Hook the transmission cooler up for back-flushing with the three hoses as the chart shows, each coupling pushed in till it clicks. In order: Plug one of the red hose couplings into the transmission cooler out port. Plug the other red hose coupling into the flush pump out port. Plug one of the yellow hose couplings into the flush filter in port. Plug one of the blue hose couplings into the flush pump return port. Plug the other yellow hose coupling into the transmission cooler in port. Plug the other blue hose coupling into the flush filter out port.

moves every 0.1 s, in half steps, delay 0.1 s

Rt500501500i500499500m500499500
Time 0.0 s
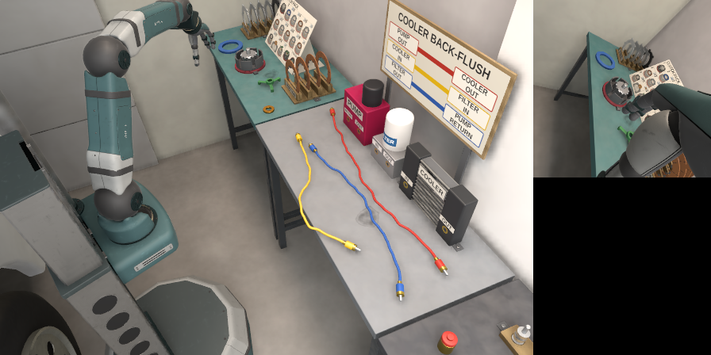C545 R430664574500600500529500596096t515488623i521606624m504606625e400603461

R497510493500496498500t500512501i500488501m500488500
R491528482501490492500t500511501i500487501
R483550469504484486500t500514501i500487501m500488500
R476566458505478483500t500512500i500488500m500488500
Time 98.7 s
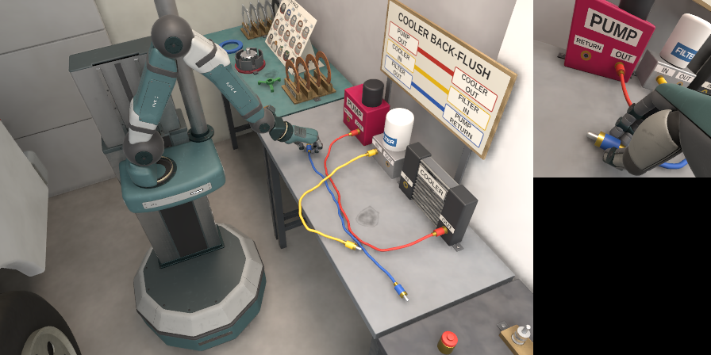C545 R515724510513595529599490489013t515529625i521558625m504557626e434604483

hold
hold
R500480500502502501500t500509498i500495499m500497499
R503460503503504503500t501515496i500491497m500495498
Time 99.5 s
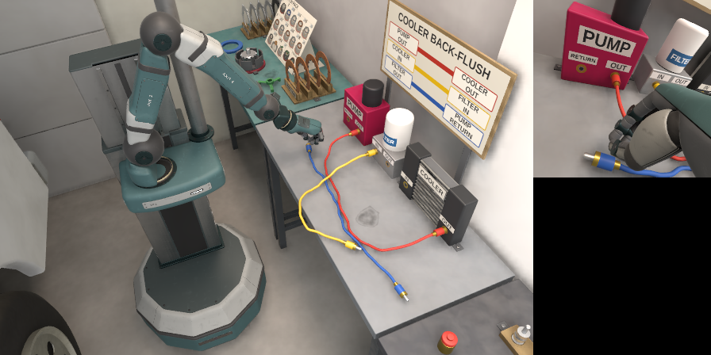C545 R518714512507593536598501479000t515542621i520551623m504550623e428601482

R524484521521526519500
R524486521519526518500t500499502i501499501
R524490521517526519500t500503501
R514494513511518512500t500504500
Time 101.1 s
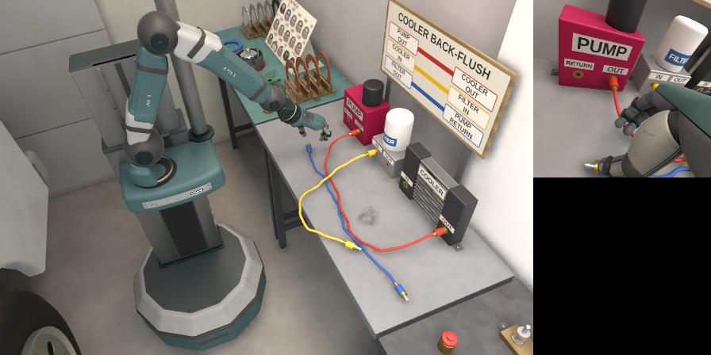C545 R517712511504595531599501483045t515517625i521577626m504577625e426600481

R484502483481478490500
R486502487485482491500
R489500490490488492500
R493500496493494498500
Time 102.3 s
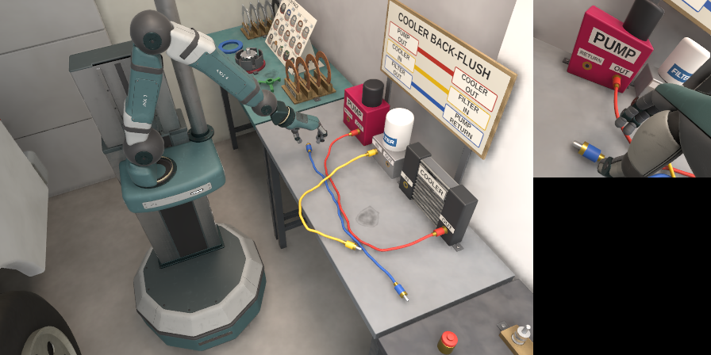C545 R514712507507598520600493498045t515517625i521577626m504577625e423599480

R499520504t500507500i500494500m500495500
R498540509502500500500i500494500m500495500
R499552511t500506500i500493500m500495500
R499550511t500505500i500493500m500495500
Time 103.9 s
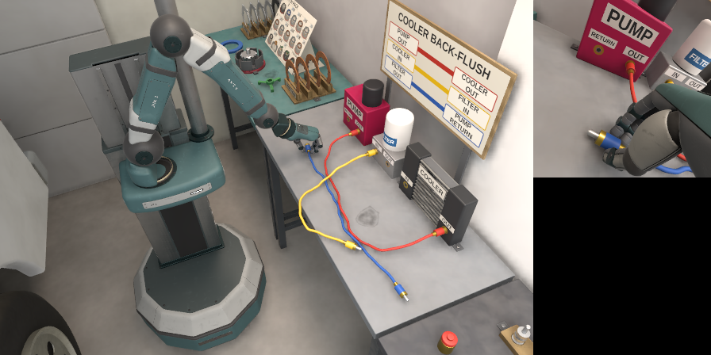C545 R514724510507597522600493498014t515529624i521559625m504557626e433603483

Rt502520494i499488496m500494498
R500484500m500494498
R502464501502502501500i499488496
R507452504507508504500i499487495m500494497
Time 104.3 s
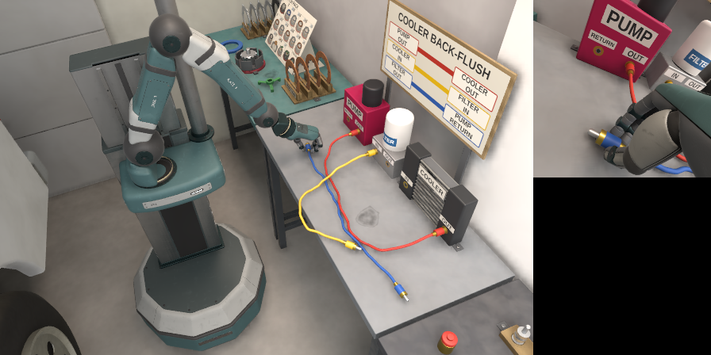C545 R514721510507597522600494498012t515531624i521559625m504557625e431602482

R513454511513516511500t502519494
R520464516516522517500
R523474517517524519500
R523482519517526519500
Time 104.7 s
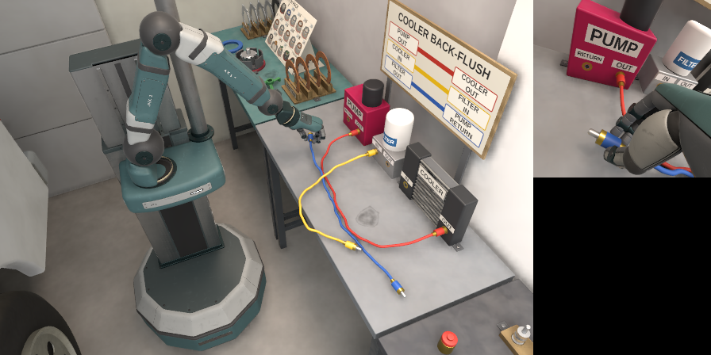C545 R518714513501595531599505484011t515531624i521558625m504557625e428601482

R523486519517528519500
R522488521517528519500
R522490521517528519500
R522490521517530519500
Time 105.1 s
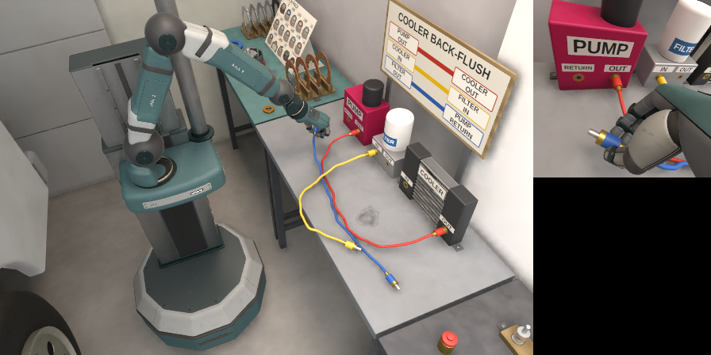C545 R522711518496590543592521466011t515531624i521558625m504557625e431603484

R522490521515530519500
R520492524514530517500
R521492526513530518500
R520496524513530518500
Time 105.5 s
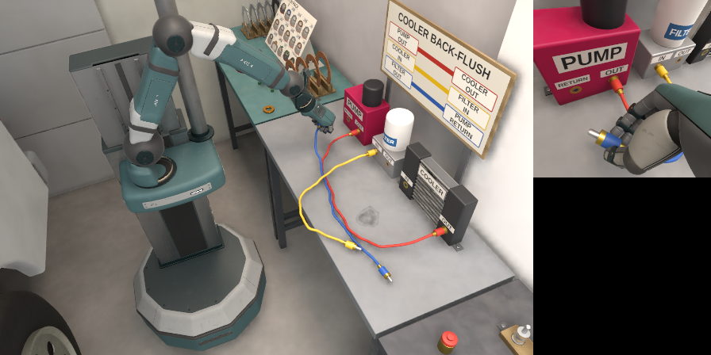C545 R526709523495584553579536451011t515531624i521558625m504557625e435605486

R520498524511530518500
R517504520511530518500
R517506519509532518500
R516512515509532518500
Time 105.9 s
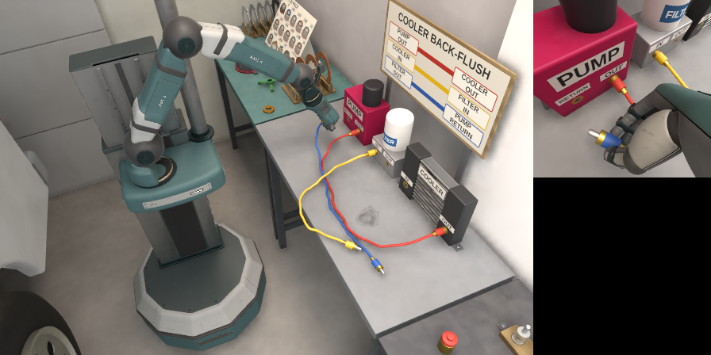C545 R530709528496580560561550438011t515531624i521558625m504557625e440608488

R515516513508532517500
R515518511506534515500
R513520511506534515500
R513524509504534516500
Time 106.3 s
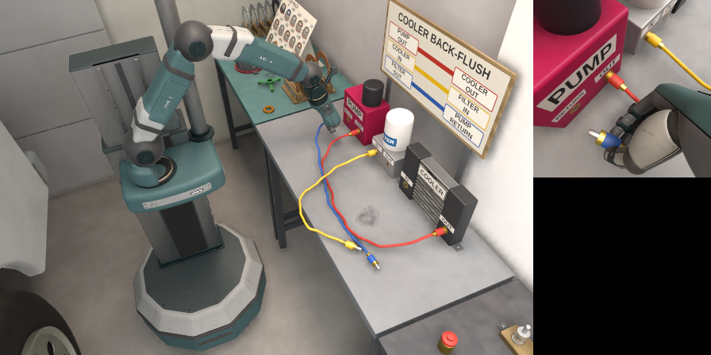C545 R534713530502577564539559429011t515531624i521558625m504557625e445613491

R512526505504532516500
R509522504503526512500
R505516503502520508500
R502508501
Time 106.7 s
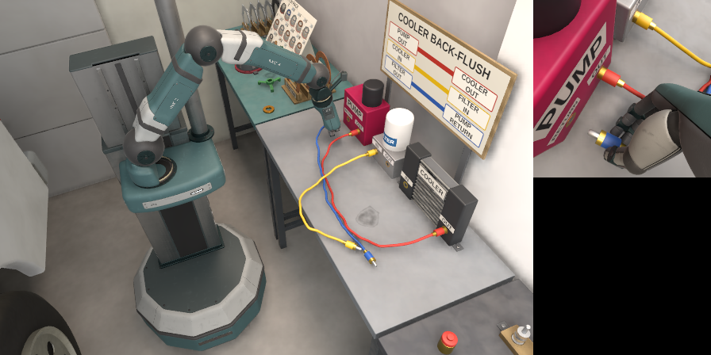C545 R536717531508576565519563425011t515531624i521558625m504557625e449617493

R500504500500504502500
hold
hold
R509498502
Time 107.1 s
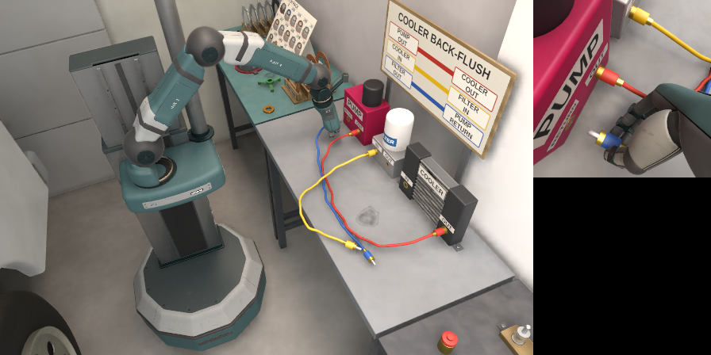C545 R536718531509576565517563424011t515531624i521558625m504557625e450617493

R516496504501500498500
R520496505501500496500
R517496504501500496500
R517498504501500496500
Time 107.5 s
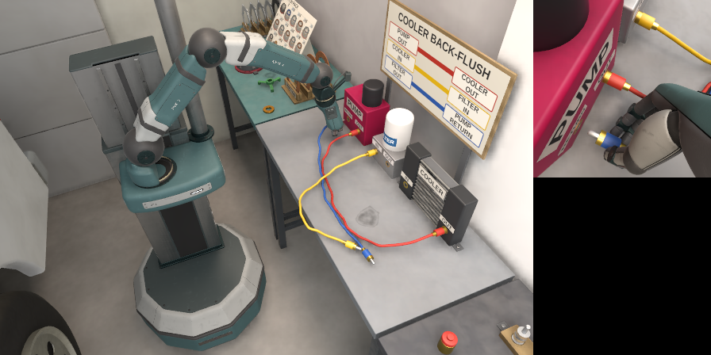C545 R539717532510575565519563425011t515531624i521558625m504557625e451618494

R516498506
R514500507
R514498505500500500500
R511500503
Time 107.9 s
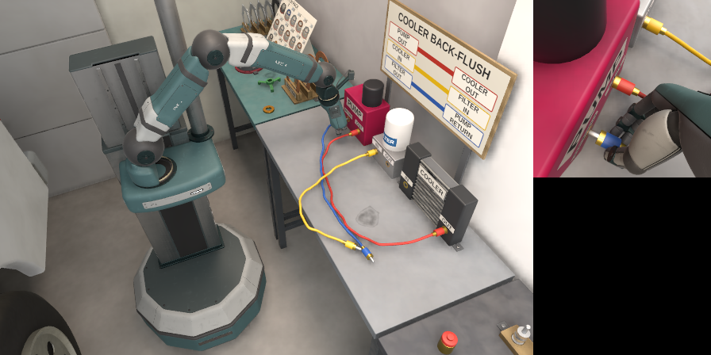C545 R543717533510575565520563425011t514532624i521558625m504557625e453621494

R511498503
R507498504
hold
hold
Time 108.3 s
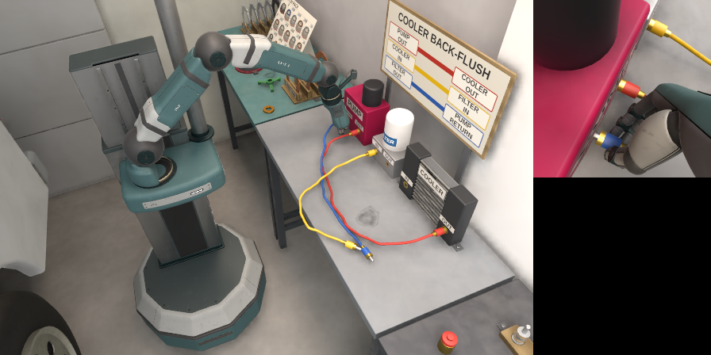C545 R544717534510575565520563425011t514532624i521559625m504557625e454622494

hold
R502500501t503522492i499484494m501492497
R503500503t505532486i499478490m501489495
R505500505t505533485i499477490m501488495
R510500506t505534485m501488494
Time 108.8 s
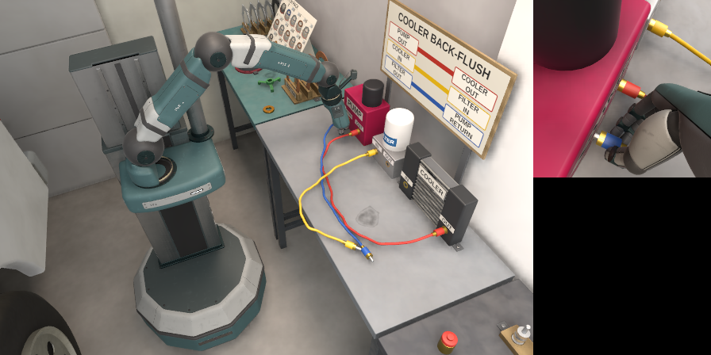C545 R544718534510575565520563425011t514532624i520558625m504557625e454622495

R517500510501500498500i498477489
R524500513501500496500
R529500516
R529502518501498496500i500476489m500486494
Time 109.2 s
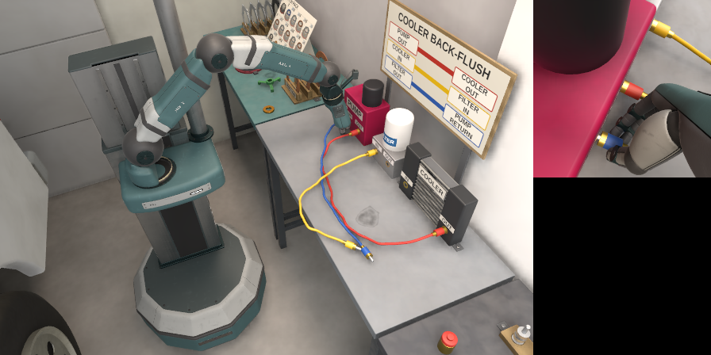C545 R546718534511575566520563425010t512533624i520558625m504558625e455624495

R522504515
hold
hold
R506504507t510532486i500478490m502485493
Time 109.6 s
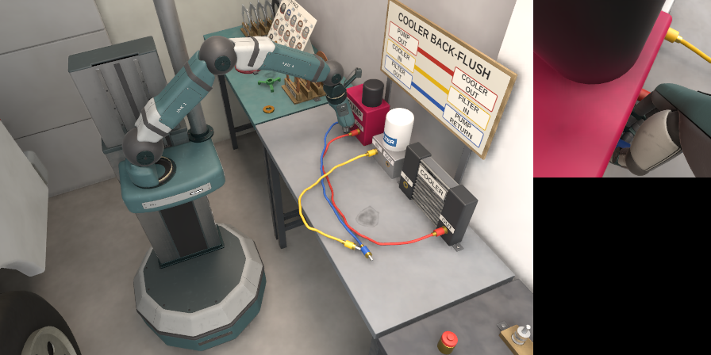C545 R548717535511574566521563425011t508533623i520558625m502560627e457625496

R501504506t510528489i500480492m502487494
R497504503500500500500t509525491i500482493
R494502501t509523492i500483494m501488495
R495502503t508522493i500484494m501489495
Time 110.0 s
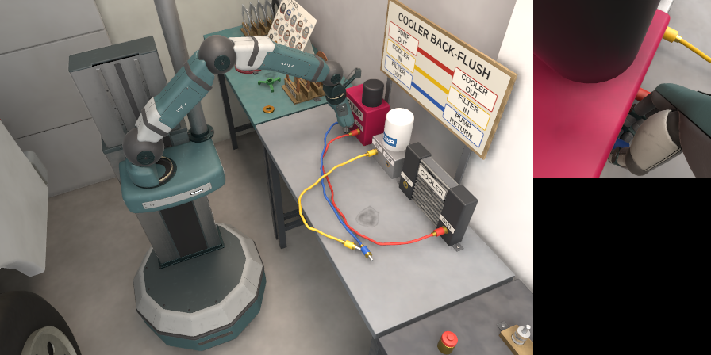C545 R548717535511574566521563425012t509532624i520558626m503560627e456624495

R495502503t507521493i500485494
Rt506520493
Rt505520494i499486495m501490496
Rt503515496i498490496m500492497
R497502503t501505499i499496499m500497499
R495502503t500499500i500501500m500501500
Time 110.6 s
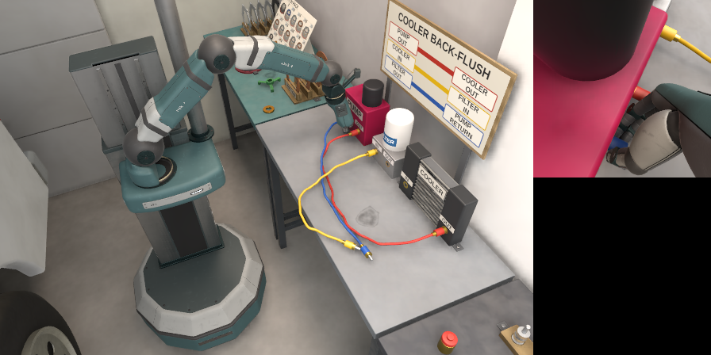C545 R548717535511574566521563425013t511531624i521558626m504560627e456624495

R492502502t500497500i501503500m500503500
R492500500t500495500i500505500m500505500
R490486486t502484500i500517499m500516499
R489470474t503487500i500521498m500516498
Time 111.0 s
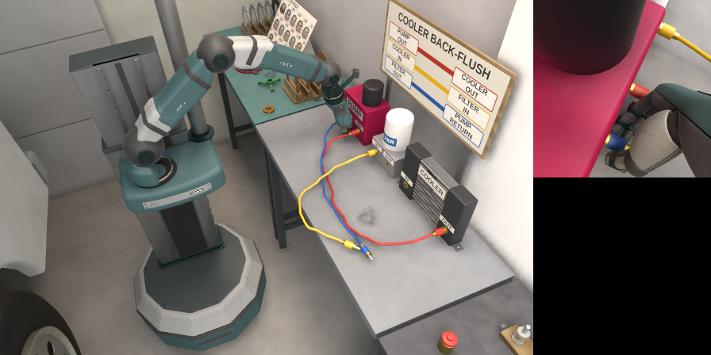C545 R546717535511575566521563425026t511525624i522565626m504566627e455623495

R486462468499490496500t503491500i499514499m500511498
R481464474496478493500t502498500i499504500m500505499
R477464475493468489500i499498501m500505500
R477470481493464487500t501500500m500501500
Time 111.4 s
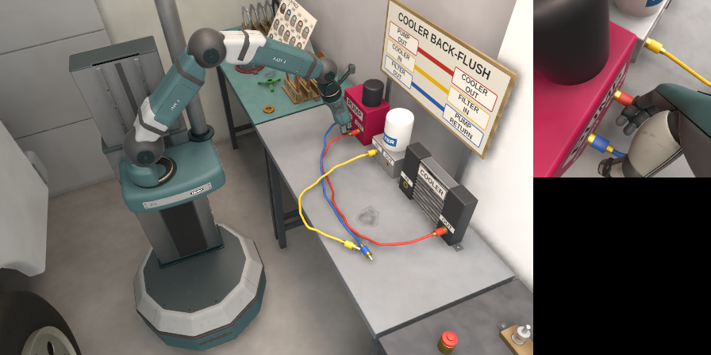C545 R542709529506576565534560427047t514516624i521578625m504577625e449616491

R478478485491462488500
R476482485491464488500i500499500
R474484486491464488500m500499500
R472488488491464488500
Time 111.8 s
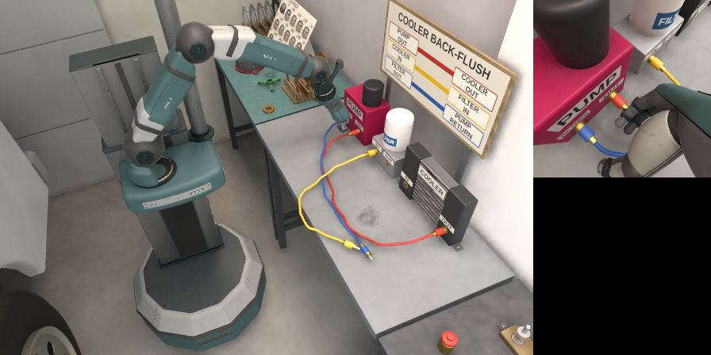C545 R537706526497580561557551436046t515517624i521577626m504578625e443611488

R470492489489464488500
R470494489489464488500
R469496489488464486500
R469498489488466486500
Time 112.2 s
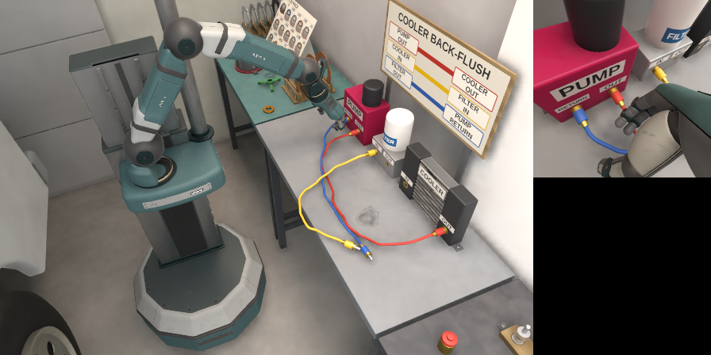C545 R531704523490585552576540449045t515517624i521577626m504577625e438607486

R469500489486466487500
R469500489486466487500
R467502490486466487500
R465502490486466487500
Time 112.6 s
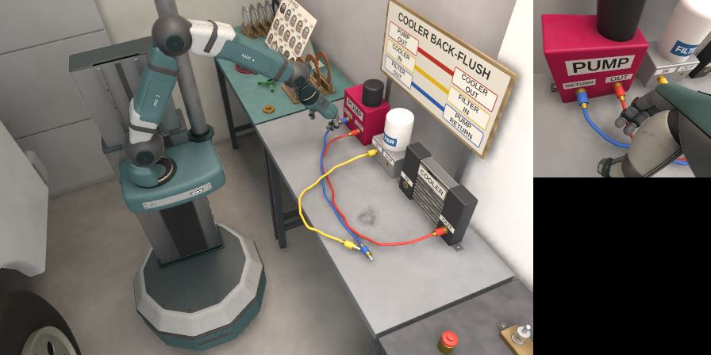C545 R524705520487590541590528466045t515517624i521577626m504577625e432603484

R467502492485466487500
R467502492485466487500
R467502492485466487500
R467502490485466487500
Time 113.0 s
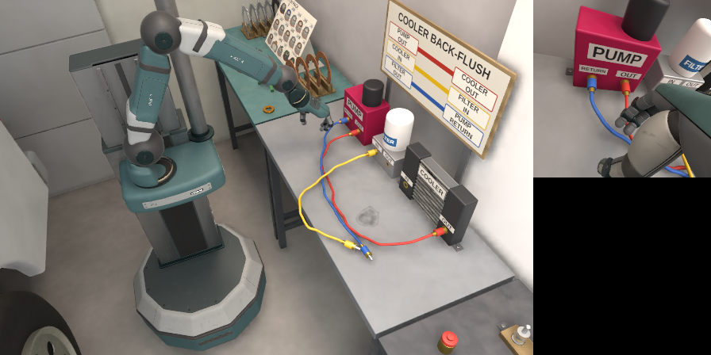C545 R517705518487595528598517487045t515517624i521577626m504577625e426600483

R467502490485468487500
R467500492484468485500
R465502492484468485500
R465502492482468486500
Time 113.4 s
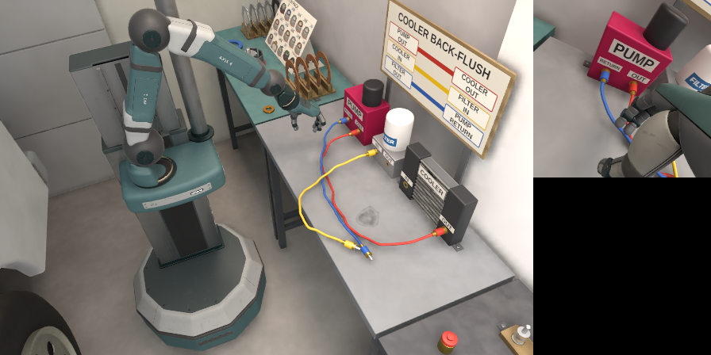C545 R512706516492598516600507506045t515517624i521577626m504577625e422599482

R465502492482468486500
R465502492482468486500
R467502492482468486500
R467502490480468486500
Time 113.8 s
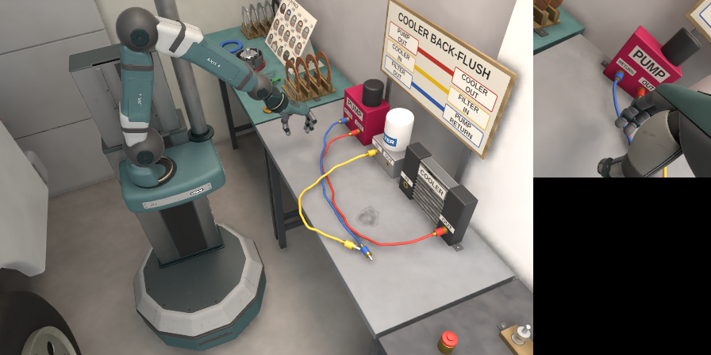C545 R504707513501600500595499531045t515517624i521577626m504577625e414596480

R465502490480470486500
R465502490482470484500
R467504492482470484500
R469504493482472486500
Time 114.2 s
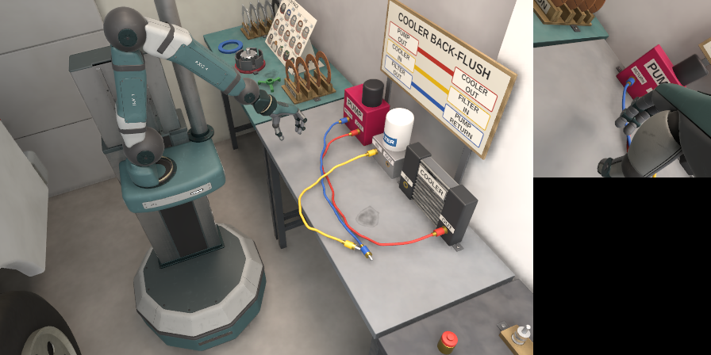C545 R498707511512599489587494549045t515517624i521577626m504577625e409595479

R474502494485478489500
R480502495490484492500
hold
R496500499498498499500
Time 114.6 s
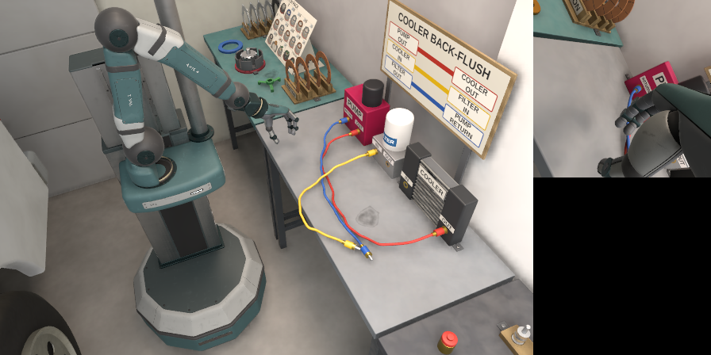C545 R494707509522596482578493562045t515517624i521577626m504577625e404594477

hold
R500500500
hold
B505500500
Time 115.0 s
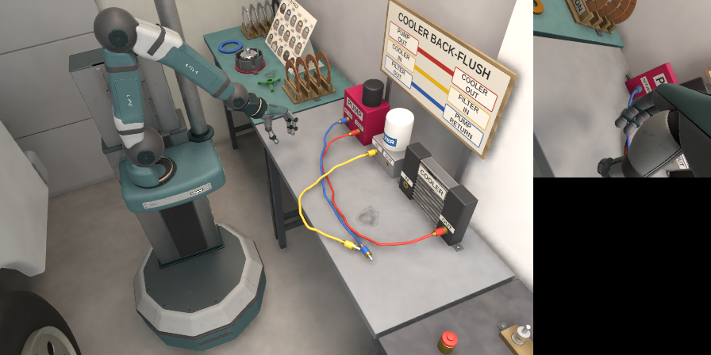C545 R494707509522596482578494562045t515517624i521577626m504577625e404594477

B513500500
B523500498
B532500494
B541499491
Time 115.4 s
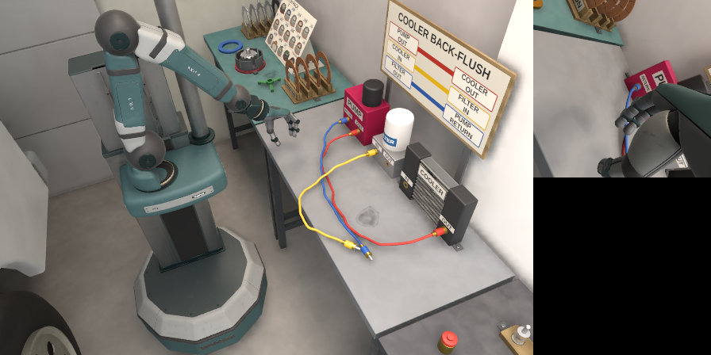C545 R496707503522596482577494563045t515517624i521577626m504577625e407594470

B549499491
B556498492
B561498493
B567498494
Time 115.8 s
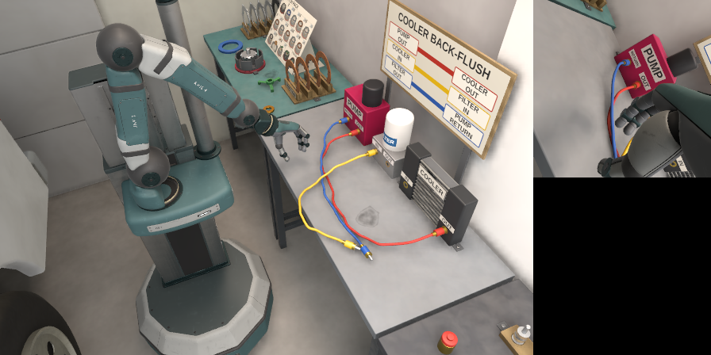C545 R504707481522596482578494562045t515517624i521577626m504577625e415594449

B570498497
B573498498
B574498499
B574498501
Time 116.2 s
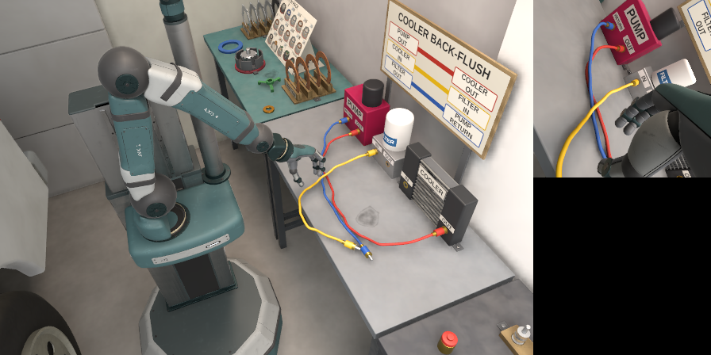C545 R514707452522596482579494562045t515517624i521577626m504577625e424594421

B572499502
B568499503
B564499502
B559499501
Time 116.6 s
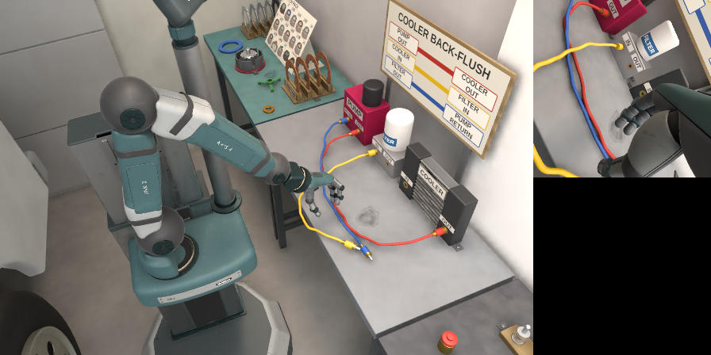C545 R523708425522596482579494561045t515517624i521577626m504577625e433594394

B553499502
B546499503
B537499503
B528499503
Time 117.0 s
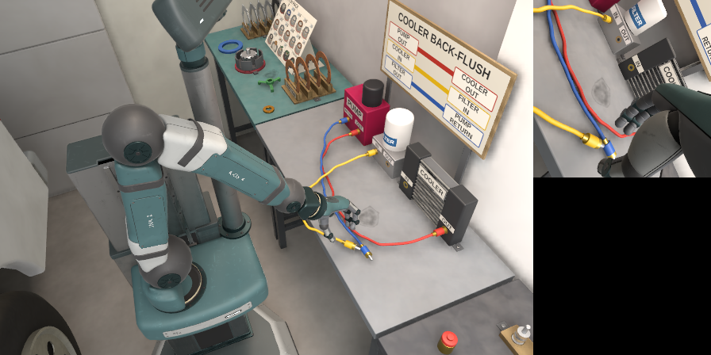C545 R528708408522596482579494561045t515517624i521577626m504577625e438594379

B518499502
B509499502
B506499506
B512499517
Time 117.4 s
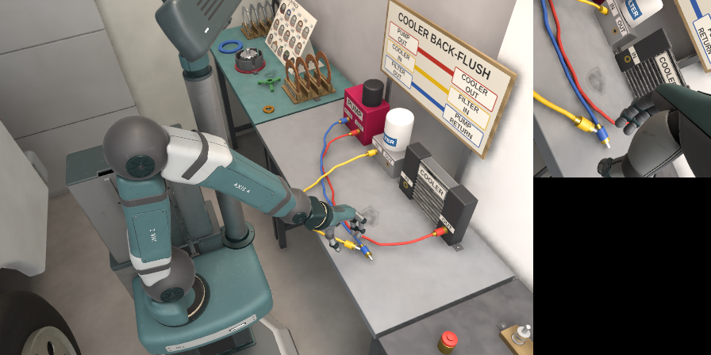C545 R530707403522596482578494562045t515517624i521577626m504577625e441594370

B524500533
R500500498 B535501552
B544502566
B549503575
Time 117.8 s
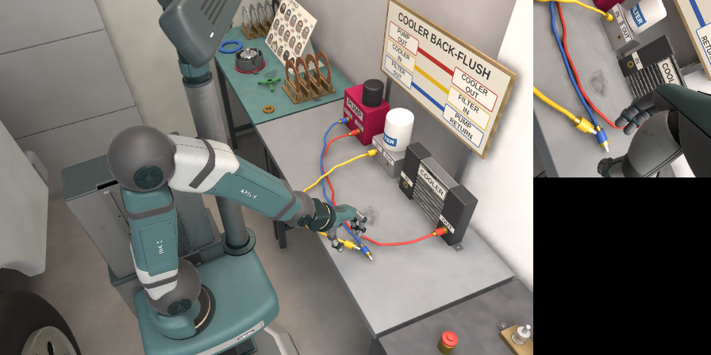C545 R531707403524596485572494569045t515517624i521577626m504577625e445594364

R500500500500500500500 B553504580
R500500502 B554504582
B551504578
B546504571
